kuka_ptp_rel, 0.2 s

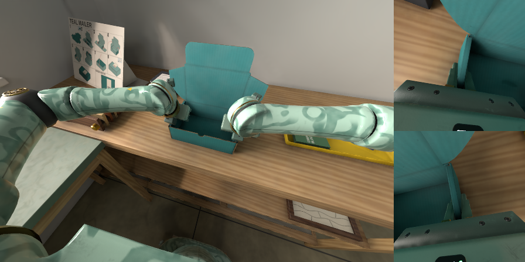R joints 102 22 -98 112 84 -104 131, 550 -52 25, 54 -3 -84, -7 -100 0, 9. L joints 91 46 -85 119 77 -94 100, 568 173 25, 54 -4 -84, -7 -100 0, 9. Torso joints 200. Base. Head 14 50. Camera 203 18 407, 62 15 -77, 24 -97 0

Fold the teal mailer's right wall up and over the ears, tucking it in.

R: PTP_REL {A1 -0.06, A2 0.14, A3 0.11, A4 -0.03, A5 0.05, A6 0.21, A7 -0.36}
R: GRIP(26.3)
L: PTP_REL {A1 0.07, A2 -0.14, A3 -0.09, A4 0.08, A5 -0.19, A6 -0.38, A7 0.48}
L: GRIP(26.3)
